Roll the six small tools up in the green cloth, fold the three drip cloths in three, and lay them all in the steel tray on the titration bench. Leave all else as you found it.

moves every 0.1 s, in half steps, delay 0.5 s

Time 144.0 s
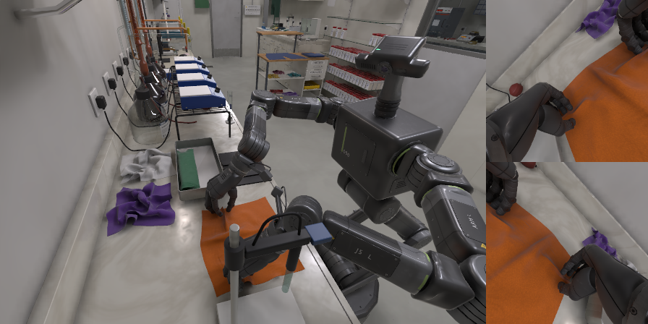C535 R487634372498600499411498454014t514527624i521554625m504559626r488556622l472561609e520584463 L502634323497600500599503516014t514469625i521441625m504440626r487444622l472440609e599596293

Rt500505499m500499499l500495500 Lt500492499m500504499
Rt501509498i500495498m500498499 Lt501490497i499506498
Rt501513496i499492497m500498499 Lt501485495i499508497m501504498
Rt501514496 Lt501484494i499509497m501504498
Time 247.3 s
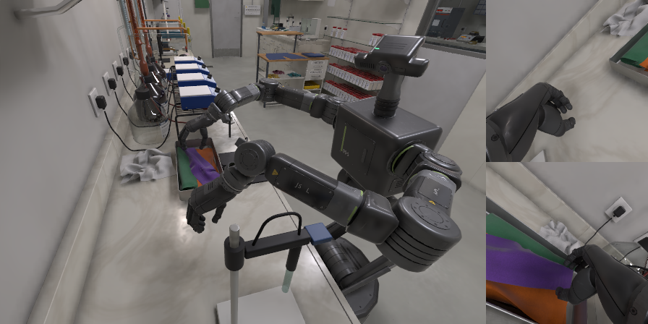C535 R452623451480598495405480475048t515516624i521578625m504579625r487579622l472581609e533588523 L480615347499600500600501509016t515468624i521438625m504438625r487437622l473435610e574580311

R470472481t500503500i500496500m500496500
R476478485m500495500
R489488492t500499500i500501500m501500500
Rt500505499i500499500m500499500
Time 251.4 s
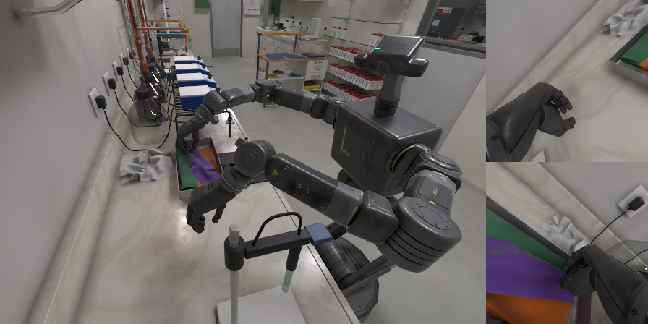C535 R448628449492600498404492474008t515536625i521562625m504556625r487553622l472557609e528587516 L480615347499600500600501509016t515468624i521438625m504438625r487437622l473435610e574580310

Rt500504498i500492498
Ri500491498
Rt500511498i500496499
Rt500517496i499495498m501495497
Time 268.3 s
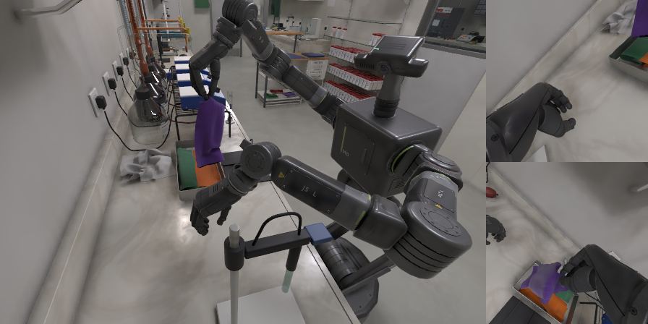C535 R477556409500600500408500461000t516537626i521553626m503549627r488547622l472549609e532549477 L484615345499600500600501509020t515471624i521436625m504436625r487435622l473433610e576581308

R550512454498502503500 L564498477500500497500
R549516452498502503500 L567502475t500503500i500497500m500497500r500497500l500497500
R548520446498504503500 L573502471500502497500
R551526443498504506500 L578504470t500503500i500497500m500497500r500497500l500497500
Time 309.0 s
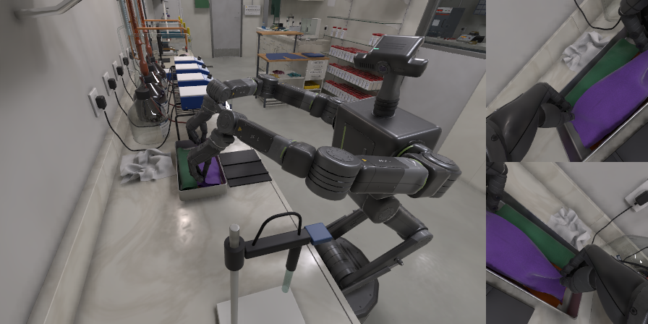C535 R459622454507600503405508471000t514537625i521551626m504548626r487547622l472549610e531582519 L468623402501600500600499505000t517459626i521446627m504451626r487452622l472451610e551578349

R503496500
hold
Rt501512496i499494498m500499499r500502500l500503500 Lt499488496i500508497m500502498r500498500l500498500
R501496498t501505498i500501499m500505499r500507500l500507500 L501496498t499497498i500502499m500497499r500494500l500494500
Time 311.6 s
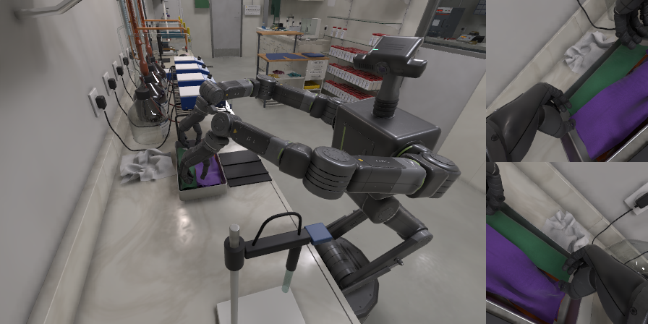C535 R451622452505600501404505471019t515530624i521564625m504564625r487565622l472566610e528582514 L464623401499600500600501505023t515472624i521434625m504434625r487433622l472432609e550579351

R496464492497500508500t500499500i500501500m500499500r500499500 L511464488500500503500
R497464490497500508500t500503500i500498500m500498500r500499500 L509466487e507482493
R500470493498500506500t500497501i500499500r500499500 L507472490e507484497
R502476494499500504500t500501500i500499500m500499500 L507478493499500502500
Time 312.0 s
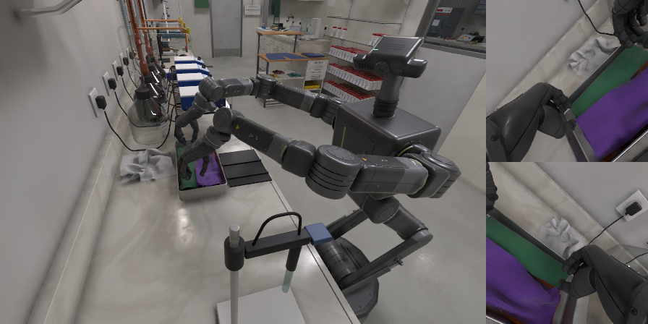C535 R448618451499600500404499471017t515532624i521563625m504563625r487564622l472566610e528581513 L463618399495600500600505505024t515473624i521434625m504434625r487433622l472431609e551577349

R501486496t500498500i500499500 L506486495
R501494498 L504494498
hold
L503498500
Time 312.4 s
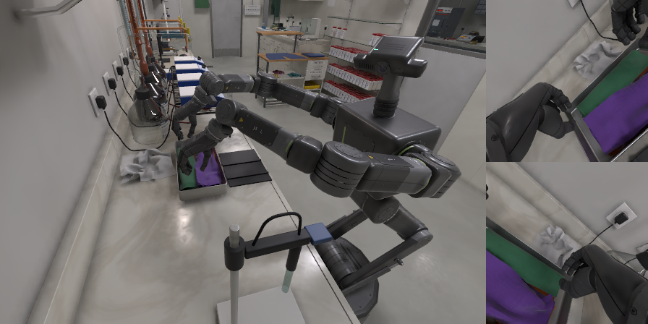C535 R446610449493600498405493471013t515534624i521562625m504562625r487563622l472564610e528579512 L465610397494600500600506505024t515473624i521434625m504434625r487433622l472431609e553574347

R502498497t500501500i500499500m500499500r500498500l500498500 L505498496r500501500l500501500
R490498486499500502500t500503500 L507498487
R479502475499500504500t500501500m500498500r500498500l500497500 L509500477t501499500
R468506465499502504500t500501500m500499500r500498500 L512502467i500501500m500501500
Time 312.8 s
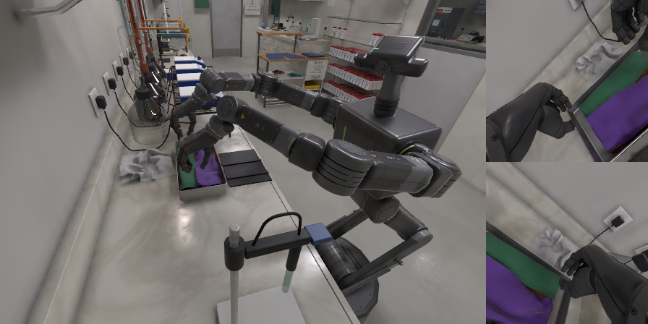C535 R446608449492600498405492471014t515533624i521561625m504561625r487562622l472564610e528578512 L465608396493600499600507505024t515473624i521434625m504434625r487433622l472431609e554572346

R462508460498502506500t501505498i500497499m500498499r500497500l500498500 L515502462i500499500m500501500
R457512457500502507500t500502500i500497500m500498500r500498500 L517502456t500496499i500502499
R457514457500504507500t500502500i500499500m500499500r500497500l500497500 L518502451501500498500t499500500i500500501r500501500l500501500
R461516458497504508500t499497502i500501501 L518502447t500496500i500502500m500501500e520502458
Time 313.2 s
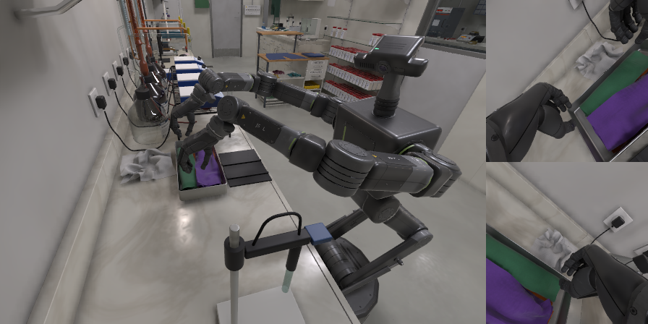C535 R444608447491600497405491471011t515534624i521560625m504561625r487560622l472563610e528578511 L466608395493600499600507505024t515473624i521434625m504434625r487434622l472432609e554572345

R464520462497502508500t500502501i500497501m500496501r500496500l500496500 L521502444t500501500i500501500e524498456
R469520468498500506500t500504500m500496500r500495500l501494500 L522502442
R475522473499500504500t500506500i500494500m500495500r500495500 L523504440t500501500r500501500l501501500
R484530478499502504500t500505500i500494500m500495500 L520506441
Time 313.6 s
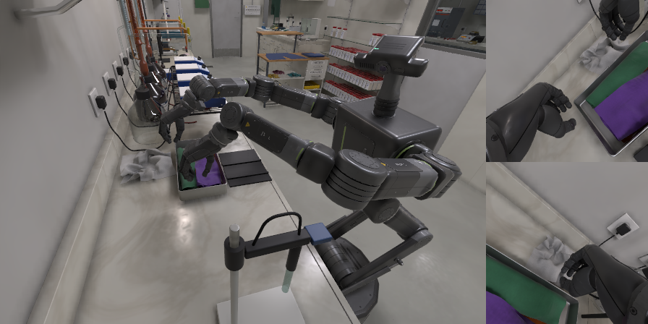C535 R436611440488599497405488472006t516537623i521558625m504559625r487558622l472560610e523579501 L468609387493600499600507505022t515471624i521434625m504435625r487434622l472432609e557573337

R490538483499502504500t500501500i500497499m500499500 L520504441i500501500m500501500l500501500
R493542490499500504500t500506498i499494498m500498499 L521504444t500497500
R496542492t501511496i499493497m500497498 L521502446t500499500m500501500r500501500l500501500
R500536497t501512496i499493498 L519502450500500497500t500497500i500501500m500501500
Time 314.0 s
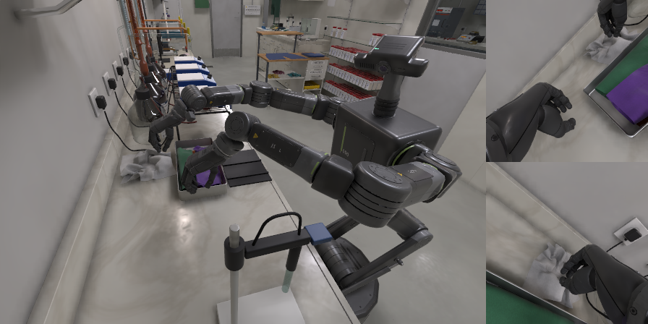C535 R427616431483599495405483474002t515539624i521556626m504555625r487553622l472555610e520582489 L473610374494600500600506505020t515471624i521436625m504435625r487435622l472433609e562573327

R501528498t501504499i500496499m500499500 L518502454t500500501e522502476
R502524501t501505498m500499500r500496500l500496500 L515502459t500497500i500501500e520502480
R502520501t502509497i500493498m500498500 L513502465t500501500i500499500r500501500l500501500e518504481
R503516502t502510496i499493497m500498499 L513502472i500501500m500501500
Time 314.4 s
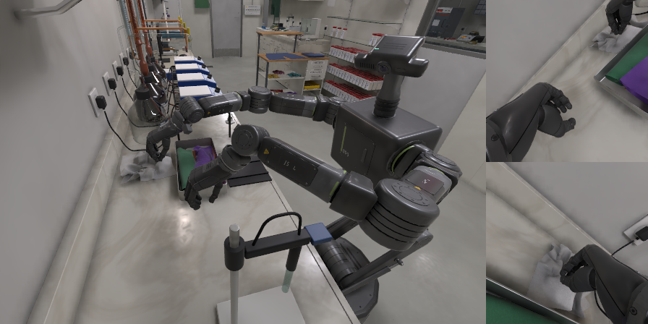C535 R424625427481598495405480475000t515542624i521552625m504552625r487551622l473553610e519586484 L477612361494600500600506505018t515469624i521437625m504436625r487436622l472434610e568576318

R502508501 L510498480
R502502501t502510497i499493497m500498499 L505498489i500501500
hold
hold
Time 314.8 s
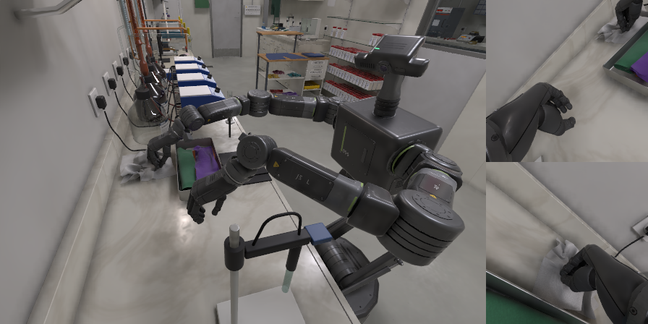C535 R423632427481598495405480474000t514543624i521552626m504551625r487549622l473551610e519590484 L480613351495600500600505505015t515467624i521437625m504437625r487436622l473435609e574577311

hold
Rm501498499
hold
hold
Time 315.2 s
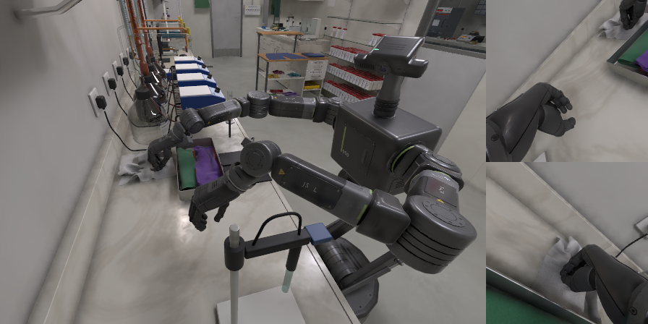C535 R423634427481598495405480475000t514543624i521552626m504550625r487547622l473549610e519591484 L481613347495600500600505505016t515469624i521438625m504438625r487437622l472435609e576577309

L500498503
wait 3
R503500500
R503502500
hold
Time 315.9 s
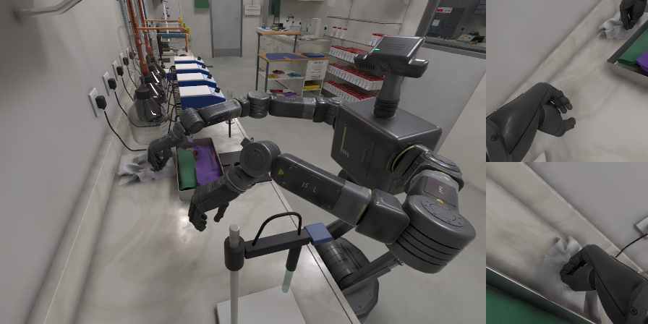C535 R423634427481598495405480475000t514544624i521552626m504550625r487547622l473549610e519591484 L481614347495600500600505505016t515469624i521438625m504438625r487437622l472435609e576577309

R504502498
R506502492
R508502486500498500500
R509502477500496500500
R509502470499494502500
R511502464499492502500
R513502458500492500500
R515502454500492500500
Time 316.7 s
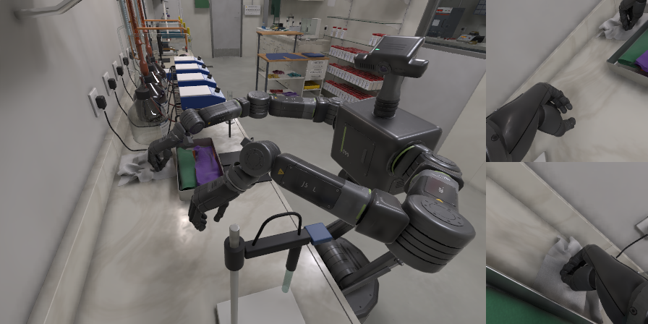C535 R424634426480598495405480474000t514544624i521552626m504551625r487547622l473549610e519591483 L481613347495600500600505505016t515469624i521438625m504438625r487437622l472435609e576577309

R517502453499492502500
R514502456499492502500
R513502458499492502500
R513502458499492502500
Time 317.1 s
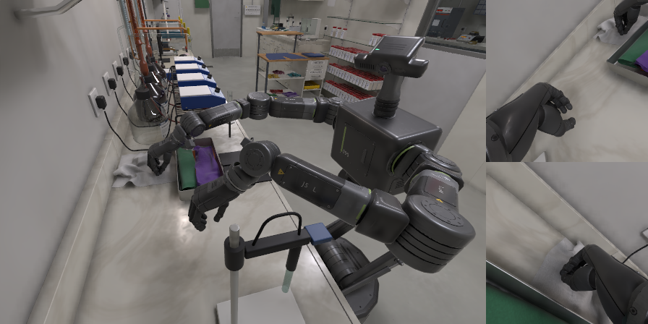C535 R425634419480598493407479470000t514545624i521552626m504551625r487547622l473549610e519591481 L481614347495600500600505505016t515469624i521438625m504438625r487437622l472435609e576577309

R513502458499492502500
R516502457499492502500
R516504457499492502500
R514504456500492503500
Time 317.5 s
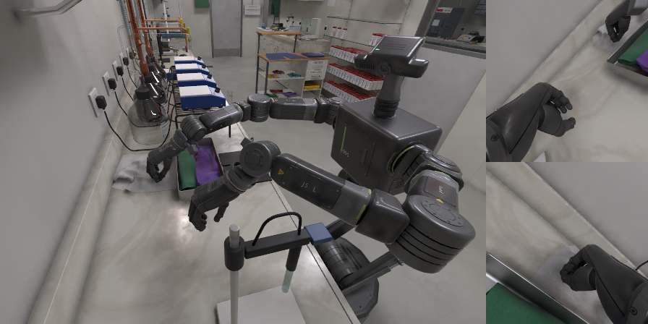C535 R428634409480598492409478465000t514545624i521552626m504551625r487547622l473549610e518592476 L481614347495600500600505505016t515469624i521438625m504438625r487437622l472435609e576577309

R514504456499492502500
R516504457498492503500
R515504459498492503500
R514504460498494503500
